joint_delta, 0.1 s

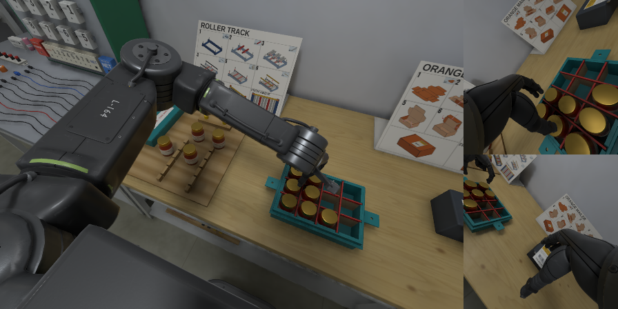R joints 46 122 -54 128 109 -37 -6, 356 -423 243, 0 0 -100, 97 26 0, 81, tips 13 -10 103, 18 89 104, 3 90 105, -11 90 102, -24 88 86. L joints 92 19 -108 112 47 -65 84, 467 -47 125, 0 0 -100, -92 40 0, 59, tips 13 -3 104, 20 -75 105, 6 -75 105, -8 -34 53, -18 -32 49. Torso joints 723. Base. Head 23 52. Camera 122 27 586, 56 24 -79, 39 -92 0

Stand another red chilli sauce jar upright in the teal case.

R501501501499502497499500 L513591486471520552442499t500499500i500500500m500500500r500500502l500500501 T499 B500500500
